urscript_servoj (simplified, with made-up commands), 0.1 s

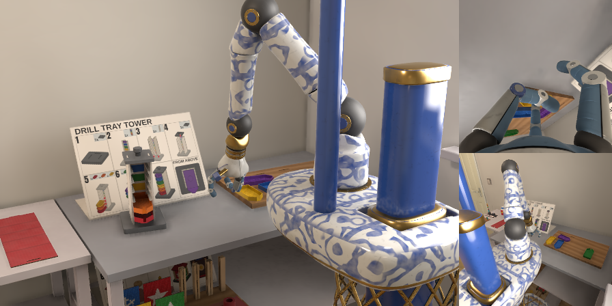R joints -43 34 -16 137 8 -4 26, 401 140 73, 29 -2 -96, 96 -5 29, 66, tips 0 28 103, 41 24 147, -41 24 147. Torso joints 585. Base. Camera -950 909 688, 83 -47 -29, -50 -87 -2
servoj([-0.7583, 0.6007, -0.2828, 2.3902, 0.1404, -0.0712, 0.4530])
rq_move(137)
set_thumb([0.000, 0.028, 0.103])
set_index([0.041, 0.024, 0.147])
set_middle([-0.041, 0.024, 0.147])
set_torso([0.585])
set_base([0.000, 0.000, 0.0000])

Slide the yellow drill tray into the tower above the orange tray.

servoj([-0.4898, 0.5900, -0.1998, 2.4238, 0.0077, -0.1298, 0.3695])
rq_move(136)
set_thumb([0.000, 0.028, 0.102])
set_index([0.041, 0.023, 0.147])
set_base([0.000, 0.000, -0.0003])
